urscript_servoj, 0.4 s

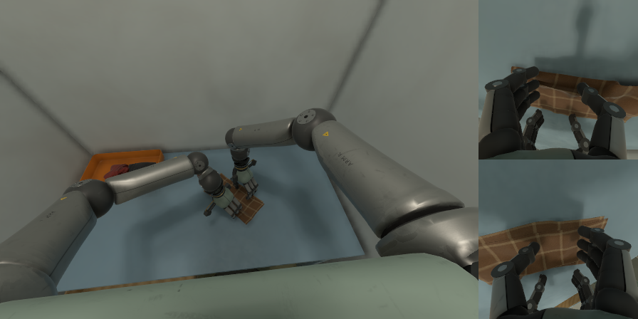R joints 80 0 -127 58 -62 21 -75, 512 -65 840, -25 -5 -97, -65 -73 20, 61, tips 0 -40 145, 23 39 147, 0 39 147, -23 39 147. L joints 54 23 -84 89 -68 -24 11, 436 9 841, -4 -23 -97, 71 68 -19, 62, tips 0 40 145, 23 -39 146, 0 -39 147, -23 -39 146. Torso joints 871. Base. Head -6 53. Camera 131 -6 1590, 60 -6 -80, -10 -100 0
servoj([1.3945, 0.0038, -2.2238, 1.0109, -1.0761, 0.3666, -1.3111]) # right
rq_move(131) # right
set_thumb([0.000, -0.040, 0.145]) # right
set_index([0.023, 0.039, 0.147]) # right
set_middle([0.000, 0.039, 0.147]) # right
set_ring([-0.023, 0.039, 0.147]) # right
servoj([0.9349, 0.3932, -1.4610, 1.5549, -1.1873, -0.4263, 0.1874]) # left
rq_move(131) # left
set_thumb([0.000, 0.040, 0.145]) # left
set_index([0.023, -0.039, 0.146]) # left
set_middle([0.000, -0.039, 0.147]) # left
set_ring([-0.023, -0.039, 0.146]) # left
set_torso([0.871])
set_base([0.000, 0.000, 0.0000])
set_head([-0.0987, 0.9188])

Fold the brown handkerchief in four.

servoj([1.3707, -0.0116, -2.2437, 0.9797, -1.0735, 0.3709, -1.3221]) # right
set_thumb([0.000, -0.041, 0.145]) # right
servoj([0.9183, 0.3772, -1.4671, 1.5153, -1.1591, -0.4178, 0.1585]) # left
rq_move(130) # left
set_thumb([0.000, 0.041, 0.145]) # left
set_base([0.000, 0.000, 0.0001])
